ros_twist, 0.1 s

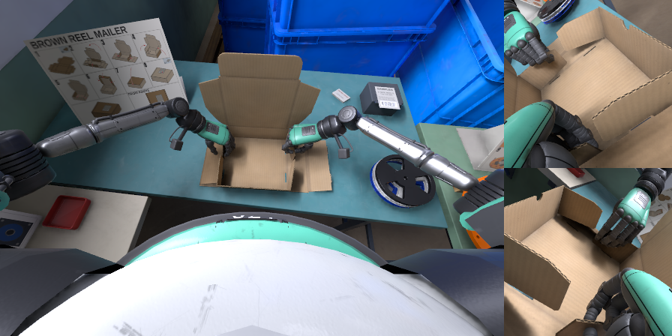R 418 -141 36, 1 15 -99, 7 99 15, 0, tips 14 37 106, 20 50 107, 6 45 63, -10 43 56, -22 42 51. L 421 111 35, 0 2 -100, 6 100 2, 23, tips 15 -26 127, 21 -64 126, 4 -64 126, -12 -64 122, -28 -63 110. Base. Head 0 63. Camera 67 1 627, 44 0 -90, 0 -100 0

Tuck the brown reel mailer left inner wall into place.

right_twist: {linear: {x: 0.000, y: 0.000, z: 0.000}, angular: {x: 0.00, y: 0.00, z: 0.00}}
right_gripper: {position: 0.000}
right_thumb: {thumb_x: 0.000, thumb_y: 0.000, thumb_z: 0.000}
right_index: {index_x: 0.000, index_y: 0.000, index_z: 0.000}
right_middle: {middle_x: 0.000, middle_y: 0.000, middle_z: 0.000}
right_ring: {ring_x: 0.000, ring_y: 0.000, ring_z: 0.000}
right_little: {little_x: 0.000, little_y: 0.000, little_z: 0.000}
left_twist: {linear: {x: 0.000, y: 0.000, z: 0.000}, angular: {x: 0.00, y: 0.00, z: 0.00}}
left_gripper: {position: 0.007}
left_thumb: {thumb_x: 0.002, thumb_y: -0.016, thumb_z: -0.006}
left_index: {index_x: 0.001, index_y: 0.016, index_z: -0.002}
left_middle: {middle_x: 0.000, middle_y: 0.000, middle_z: 0.000}
left_ring: {ring_x: 0.000, ring_y: 0.000, ring_z: 0.000}
left_little: {little_x: 0.000, little_y: 0.000, little_z: 0.000}
cmd_vel: {linear: {x: 0.000, y: 0.000}, angular: {z: 0.00}}
head: {pan: 0.00, tilt: 0.00}
